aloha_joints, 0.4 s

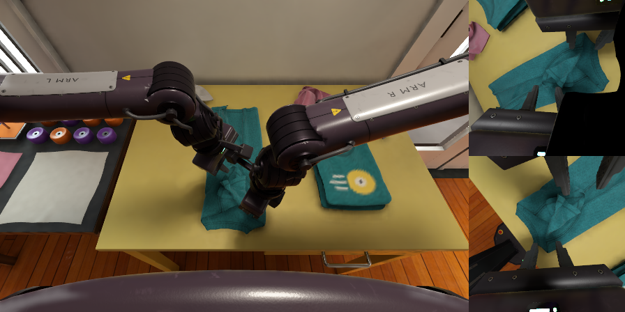R joints 105 27 -117 128 -58 -8 127, 341 -44 892, 9 15 -98, 87 -50 0, 35. L joints 92 33 -98 115 -65 -12 48, 440 15 924, 21 -27 -94, -81 48 -32, 33. Torso joints 724. Base. Head 0 56. Camera 127 0 1423, 55 0 -83, 0 -100 0
[1.602, 0.578, -1.716, 2.010, -1.131, -0.203, 0.835, 0.30, 1.835, 0.480, -2.036, 2.242, -1.018, -0.137, 2.215, 0.32, 0.724, 0.000, 0.000, 0.000, 0.000, 0.979]

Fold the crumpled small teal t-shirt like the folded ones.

[1.786, 0.637, -1.946, 2.122, -1.072, 0.052, 0.855, 0.30, 1.844, 0.483, -2.029, 2.247, -1.024, -0.127, 2.220, 0.32, 0.719, 0.000, 0.000, 0.000, 0.000, 0.978]
